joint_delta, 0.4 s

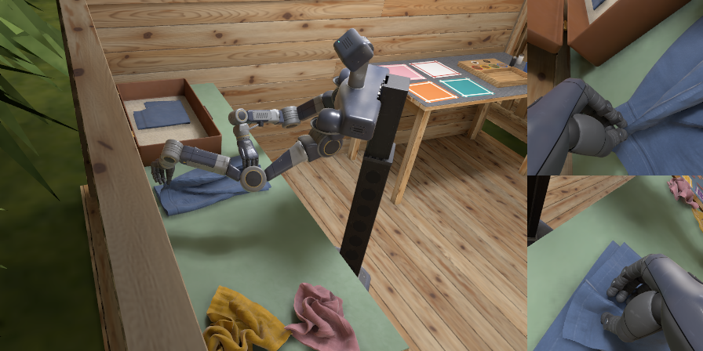R joints 3 55 -57 67 82 -98 -83, 405 59 25, 0 0 -100, -75 66 0, 21, tips 15 29 124, 21 65 126, 4 65 125, -13 66 121, -28 68 110. L joints 39 69 -43 40 70 -78 -56, 652 358 83, 0 1 -100, -74 68 1, 0, tips 16 -40 124, 22 -52 126, 4 -47 125, -13 -47 121, -28 -49 110. Torso joints 526. Base. Camera -79 1647 1165, 21 -79 -58, -95 -31 9

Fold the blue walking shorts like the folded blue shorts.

R537471496564484502549505t500497500i500503500m500503500r500502500l500502500 Lt506456471i496529484m502513492r500500500l500500500 B500500500
